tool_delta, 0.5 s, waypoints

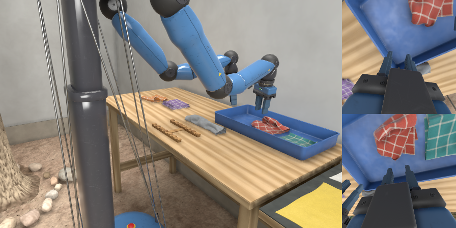R 433 357 1127, 3 99 14, 42 12 -90, 34. L 332 356 1261, 16 99 1, -9 3 -100, 35. Base. Camera 478, 0 32 95, 100 -1 0

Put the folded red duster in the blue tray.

R499500500 L500500500 B500457500
